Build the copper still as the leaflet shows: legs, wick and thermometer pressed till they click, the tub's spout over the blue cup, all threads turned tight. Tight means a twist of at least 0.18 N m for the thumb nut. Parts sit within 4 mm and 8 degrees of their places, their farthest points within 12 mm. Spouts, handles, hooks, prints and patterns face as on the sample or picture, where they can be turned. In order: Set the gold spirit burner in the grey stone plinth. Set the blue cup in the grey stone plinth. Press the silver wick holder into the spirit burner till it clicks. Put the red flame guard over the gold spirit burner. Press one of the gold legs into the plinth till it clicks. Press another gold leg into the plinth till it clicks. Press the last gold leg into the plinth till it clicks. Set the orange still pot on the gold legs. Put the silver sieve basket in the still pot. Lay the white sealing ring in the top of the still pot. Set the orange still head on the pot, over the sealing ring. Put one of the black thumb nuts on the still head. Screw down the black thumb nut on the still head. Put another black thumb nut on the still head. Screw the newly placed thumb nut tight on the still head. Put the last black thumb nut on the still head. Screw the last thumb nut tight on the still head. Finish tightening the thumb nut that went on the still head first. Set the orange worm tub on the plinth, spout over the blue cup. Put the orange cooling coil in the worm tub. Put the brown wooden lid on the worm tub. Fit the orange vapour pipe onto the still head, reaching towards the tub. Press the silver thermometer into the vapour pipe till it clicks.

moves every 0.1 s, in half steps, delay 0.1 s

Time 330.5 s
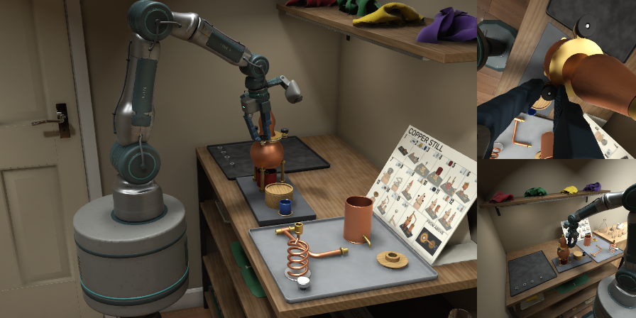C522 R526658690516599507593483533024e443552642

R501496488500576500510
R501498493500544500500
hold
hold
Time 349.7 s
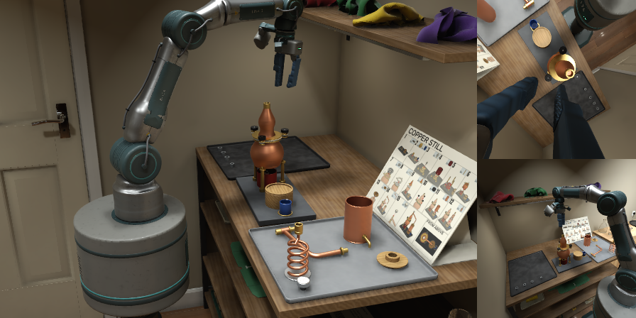C522 R538620706489599499414491550034e464561657

R501560502505444506500
R499562503507444506500
R498566501508444507500
R499574498508450507500
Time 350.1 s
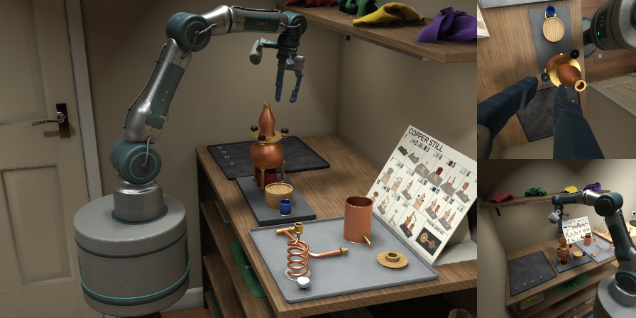C522 R538634707484599498402484511034e468563658

R499580498507456506500
R499576498505470502500
R497562499503484501500
R497542499
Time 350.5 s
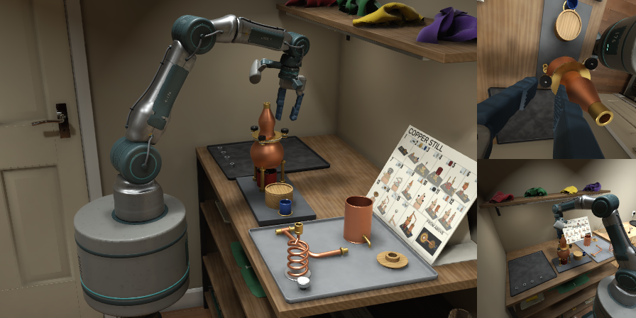C522 R538649707481598497403481488034e471565660

R499526498
R499510498
hold
hold
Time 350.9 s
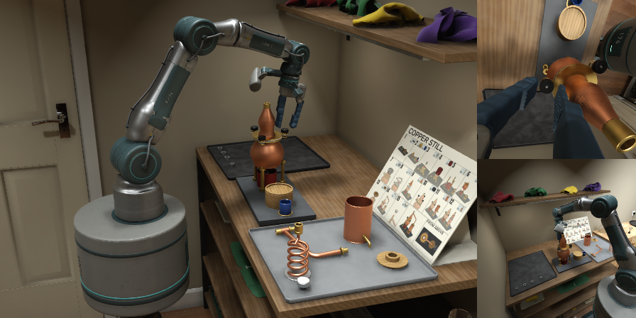C522 R538653707481598497403481487034e472566661

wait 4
R500502496501500497500
R500508496
R500514496
R499518498
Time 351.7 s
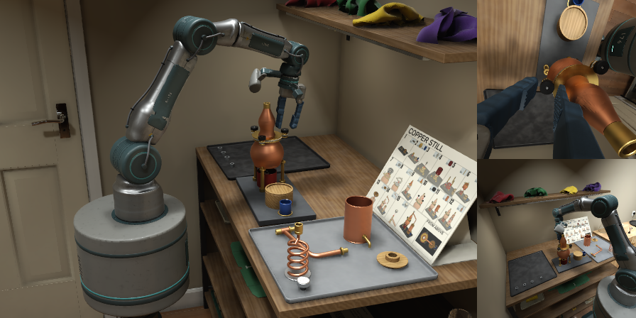C522 R538655707482598498402482487034e472566661

R499518498
R499512498500498500480
R501504497
R504498498
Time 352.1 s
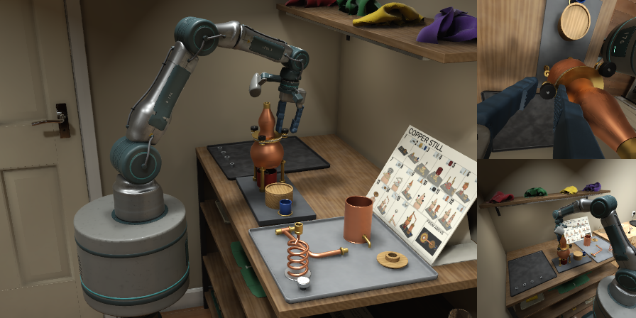C522 R539658707482598497403482487034e473566661

hold
R501496497502504499500
R500496500502514499500
R500496500502526499500
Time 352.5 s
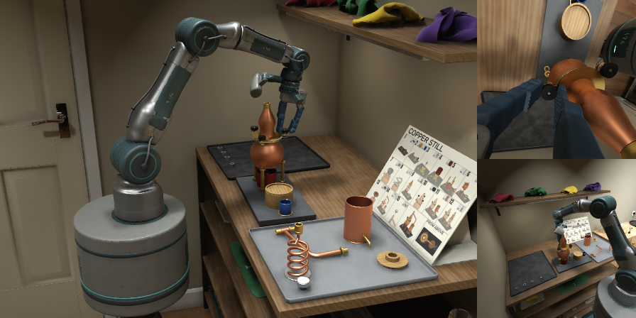C522 R539658707482598498402482488025e473567661

R499496503500534500500
R499496503500534500500
R499496503500522500500
hold
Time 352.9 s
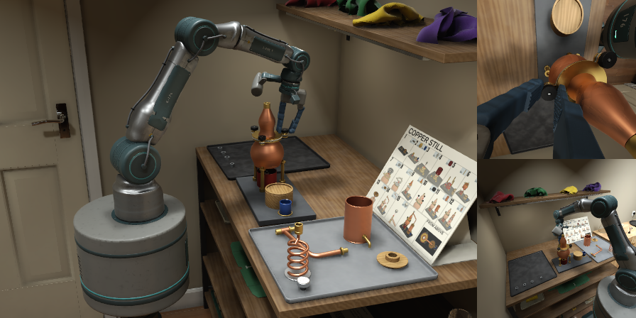C522 R539658708482598501402482508024e472566660

hold
R501496502500514500500
R502496504500530500500
R502496505502538499500
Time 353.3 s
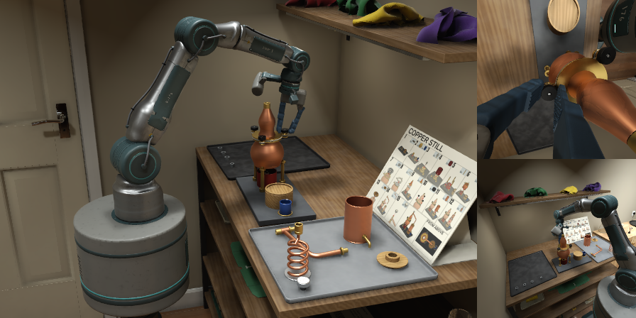C522 R539658708482598503403482517024e472566660

R502496504502538499500
R502496504502538499500
R502496504500538500500
R503496503500538500500
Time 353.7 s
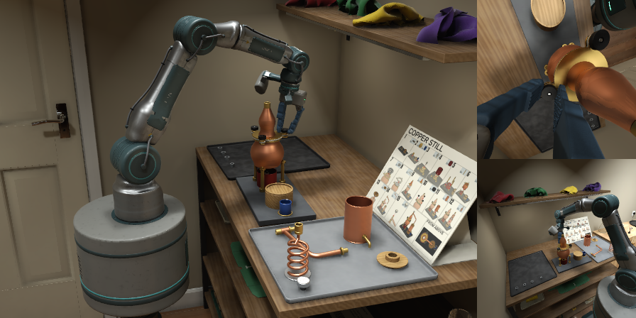C522 R540658709484598508411482542024e471565659

R503496501500538500500
R503496501502538499500
R503496501502536499500
R503496501500524500500
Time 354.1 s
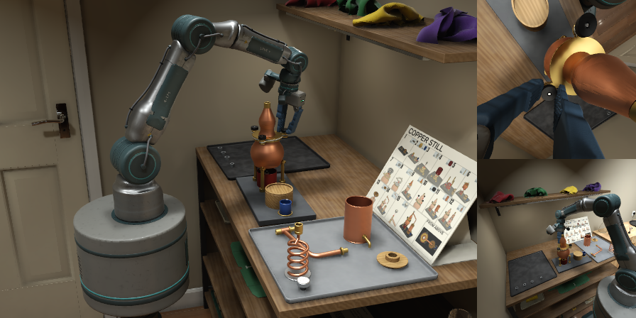C522 R540658710487598511425483564024e470564658

R502496499
hold
hold
R504496498502516499500
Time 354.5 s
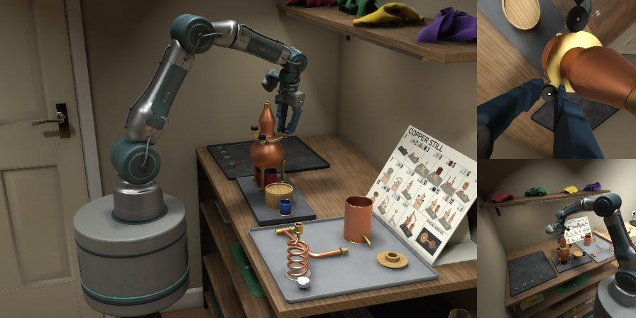C522 R540658710488599512430483569024e470564658

R505496498503530501500
R506496499503536501500
R506496499502534499500
R504496500499524498500
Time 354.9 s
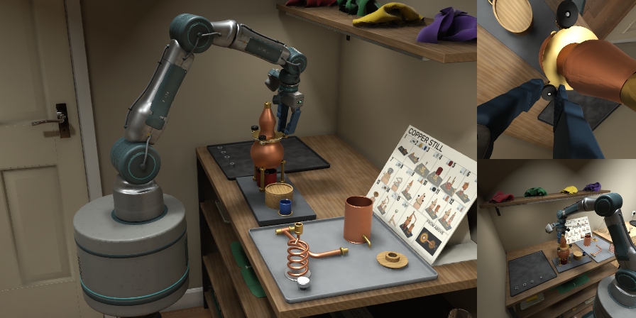C522 R541658710489598515444482581024e469563657

hold
hold
hold
R499498498500500500500
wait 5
R499498498
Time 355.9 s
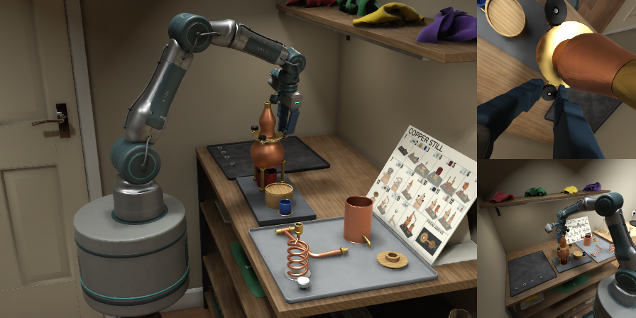C522 R541658711491598515449482584024e469563657

hold
R499498498500500500510
hold
hold
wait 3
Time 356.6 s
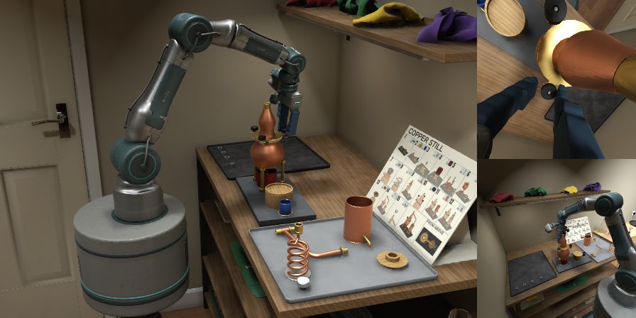C522 R541658711491598515449482584034e469563657

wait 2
R497490499
R498480501
R498466501502502499500
R497454499
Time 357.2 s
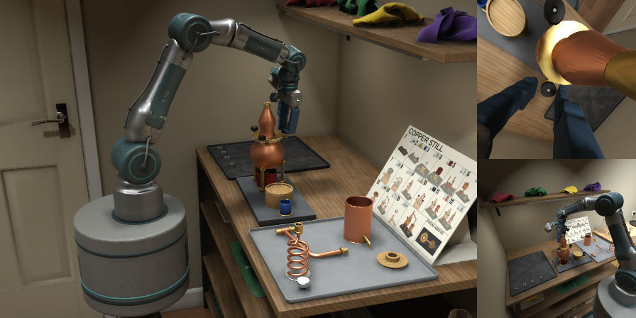C522 R541656711491598515450482584034e468563657

R498434495500502500500
R500422489498504501540
R502426466498510501540
R506444440496514502540
